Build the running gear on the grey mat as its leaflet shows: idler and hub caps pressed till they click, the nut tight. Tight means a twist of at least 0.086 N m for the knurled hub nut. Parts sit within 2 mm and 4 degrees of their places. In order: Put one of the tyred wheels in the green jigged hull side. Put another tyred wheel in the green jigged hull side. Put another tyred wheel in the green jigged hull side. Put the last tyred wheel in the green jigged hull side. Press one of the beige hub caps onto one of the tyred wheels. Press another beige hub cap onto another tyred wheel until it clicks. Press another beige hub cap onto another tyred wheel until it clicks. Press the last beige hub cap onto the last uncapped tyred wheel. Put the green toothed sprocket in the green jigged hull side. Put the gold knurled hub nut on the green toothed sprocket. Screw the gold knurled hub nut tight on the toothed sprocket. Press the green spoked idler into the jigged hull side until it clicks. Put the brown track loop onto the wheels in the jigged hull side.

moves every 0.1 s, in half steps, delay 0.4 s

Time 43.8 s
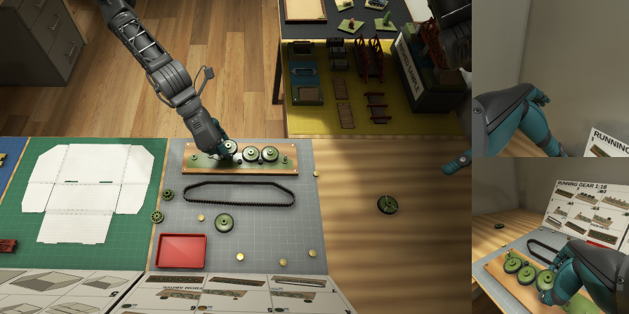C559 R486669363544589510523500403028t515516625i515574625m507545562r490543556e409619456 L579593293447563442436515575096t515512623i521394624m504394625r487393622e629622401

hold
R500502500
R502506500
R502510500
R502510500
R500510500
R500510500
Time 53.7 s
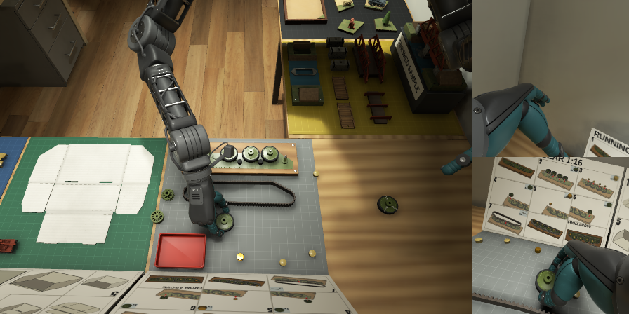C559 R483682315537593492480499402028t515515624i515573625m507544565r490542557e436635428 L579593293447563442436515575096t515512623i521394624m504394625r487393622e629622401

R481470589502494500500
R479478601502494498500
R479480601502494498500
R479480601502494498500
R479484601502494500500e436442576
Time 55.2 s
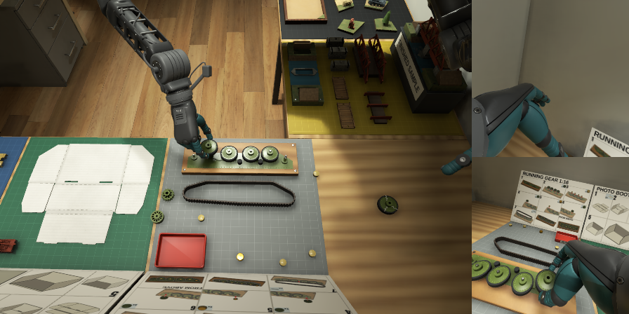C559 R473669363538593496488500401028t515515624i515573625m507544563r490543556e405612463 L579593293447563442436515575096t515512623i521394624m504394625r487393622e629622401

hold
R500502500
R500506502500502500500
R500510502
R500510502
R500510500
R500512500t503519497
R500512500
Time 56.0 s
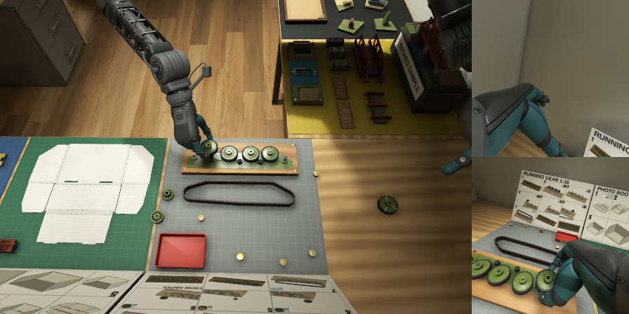C559 R473669363538593496488500401028t515515624i515573625m507544563r490543556e405612463 L579593293447563442436515575096t515512623i521394624m504394625r487393622e629622401

R500510502
R500510500
R500510500
R500510500
R500510500
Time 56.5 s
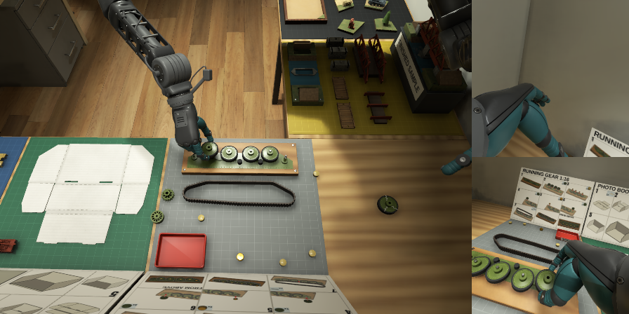C559 R473672363538593496488500401028t517515624i515573625m507544563r490543556e405614463 L579593293447563442436515575096t515512623i521394624m504394625r487393622e629622401

R500512500
R500510500
R500510500t500518497
R500510500
R502508500
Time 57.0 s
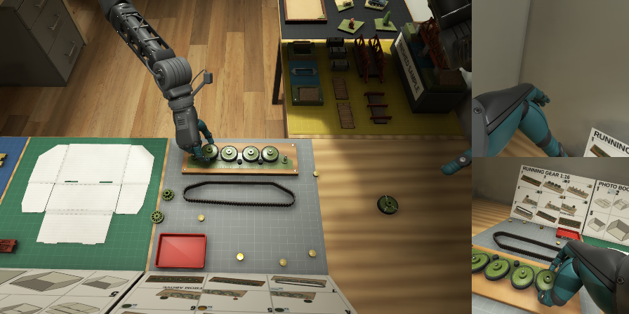C559 R473675363538593495488500401028t517515624i515573625m507544563r490543556e406615463 L579593293447563442436515575096t515512623i521394624m504394625r487393622e629622401

hold
R500504502
R500500500
hold
hold
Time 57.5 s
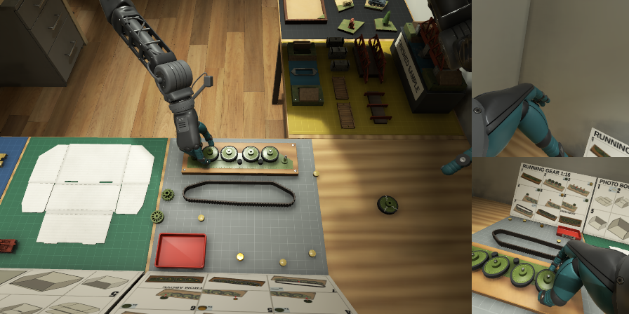C559 R473677363538593495488500401028t516515624i515573625m507544563r490543556e406616463 L579593293447563442436515575096t515512623i521394624m504394625r487393622e629622401

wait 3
R500500502t500512498i501489498
Rt500503500i500497500
Rt500498500i500501500
Rt500496500i500503500
Rt500494500i500508500m500500501r500500501
Rt499495500i500509500m500499505r500499505
Rt499499500i500505500m500500506r500497506
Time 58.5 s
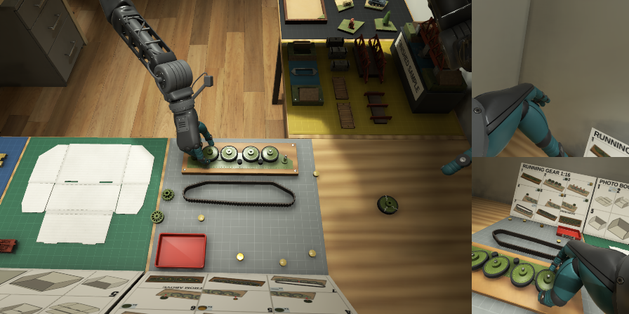C559 R473677363538593495488500401029t516515624i515574625m507544563r490543556e406616463 L579593293447563442436515575096t515512623i521394624m504394625r487393622e629622401

Rt499502500m500500506r500498507
Rm500500506r500499505
hold
R500494500r500500502
R500480500m500500501
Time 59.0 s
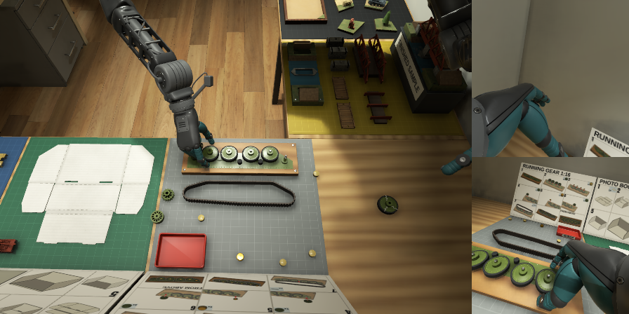C559 R473677363538593495488500401040t516509624i515583625m507544567r490541560e406616463 L579593293447563442436515575096t515512623i521394624m504394625r487393622e629622401

R500464498
R498452498
R500450500
R500460500
R500474500
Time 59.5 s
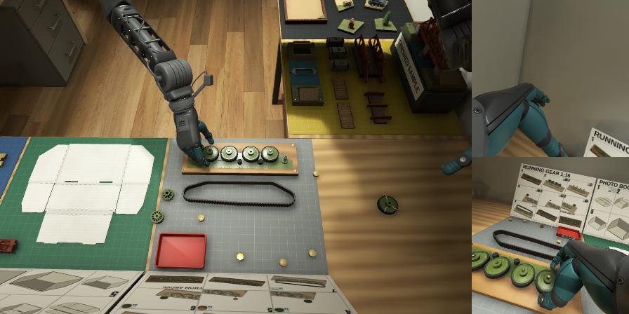C559 R473675363538593495488500401037t515511624i515583625m507544573r490540566e406615463 L579593293447563442436515575096t515512623i521394624m504394625r487393622e629622401

R500486500
hold
hold
hold
Rt500499500i500502500
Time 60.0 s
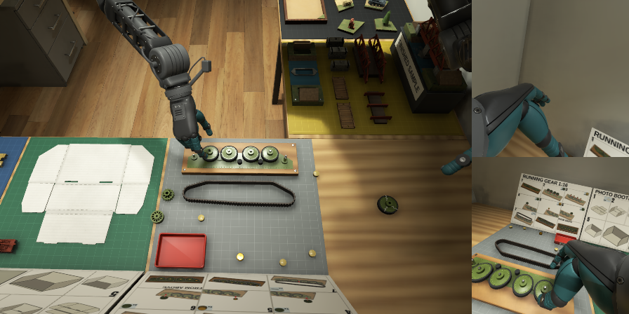C559 R473665363538593495488500401037t515511624i515583625m507544574r490540566e404610463 L579593293447563442436515575096t515512623i521394624m504394625r487393622e629622401

Rt500493501i500509501
Rt500485500i500516500
Rt500481499i500518498
Rt500485498i501513498
hold
Rt500497499
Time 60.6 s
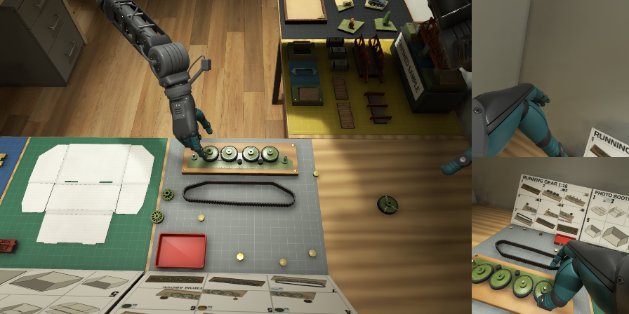C559 R473664363538593495488500401045t515506625i515590626m507544574r490540566e404610463 L579593293447563442436515575096t515512623i521394624m504394625r487393622e629622401

hold
hold
hold
hold
hold
hold
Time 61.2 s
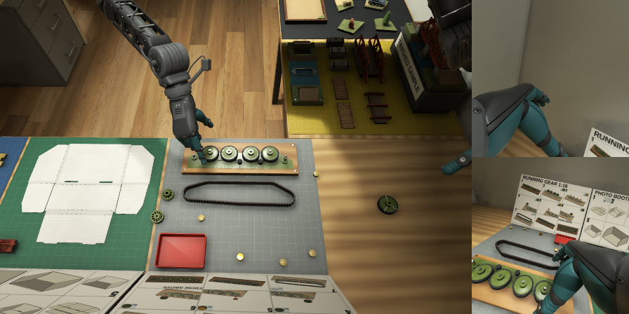C559 R473664363538593496488500401071t515488623i516604624m507544574r490540566e404610463 L579593293447563442436515575096t515512623i521394624m504394625r487393622e629622401

R517502479500496502500t500514501i499491501
R539502459498492506500t500517500i499488501
R562504436496488510500t500514497i500490500
R572504422496486514500t500510491i500495498
R580504416496486514500t501511484i500492488
R582502416496484514500t501511486i501488482
R582502418496484514500t501511492i501490485
R580502416494486514500t501510497i502491493e581512408
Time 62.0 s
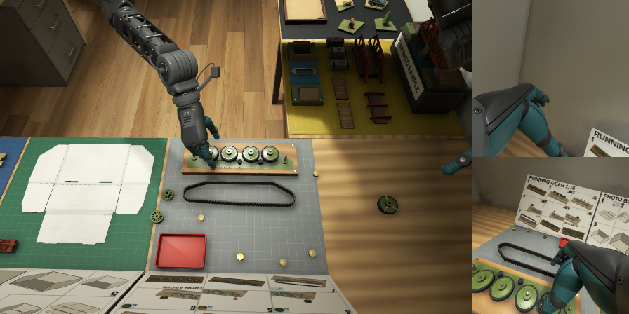C559 R480665355534594496493499400048t515504623i515591626m507544574r490540566e410621455 L579593293448563442436515575096t515512623i521394624m504394625r487393622e629622401

R580504416494486514500t500505499i501490498
R578504416494484514500i501495500
R578504418496484514500i500496500
R578504416496486514500i500498500
R578510416494486514500t501503500
